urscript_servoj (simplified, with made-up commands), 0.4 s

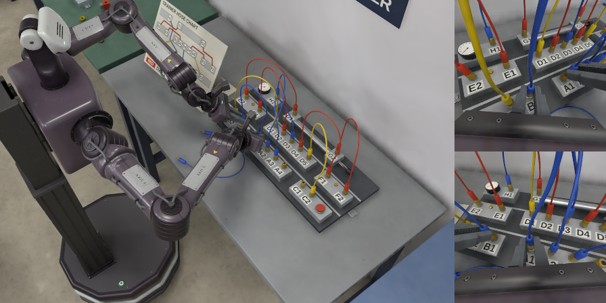R joints 121 87 -132 120 -31 -13 94, 543 -307 88, 72 25 -65, 33 -94 1, 12. L joints 103 -7 -110 84 -47 -26 150, 544 -205 83, 63 -36 -69, -49 -87 1, 12. Torso joints 640. Base. Camera -75 -1072 1333, 32 50 -80, 81 -58 -4
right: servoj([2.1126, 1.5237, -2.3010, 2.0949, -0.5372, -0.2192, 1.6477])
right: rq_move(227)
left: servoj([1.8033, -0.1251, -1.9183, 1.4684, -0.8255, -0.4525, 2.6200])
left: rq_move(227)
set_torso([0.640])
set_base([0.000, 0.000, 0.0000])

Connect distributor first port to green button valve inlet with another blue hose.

right: servoj([2.0848, 1.4922, -2.3192, 2.0705, -0.5158, -0.2067, 1.6511])
right: rq_move(254)
left: servoj([1.7522, -0.1252, -1.8947, 1.4298, -0.8510, -0.4253, 2.5671])
left: rq_move(254)
set_torso([0.639])
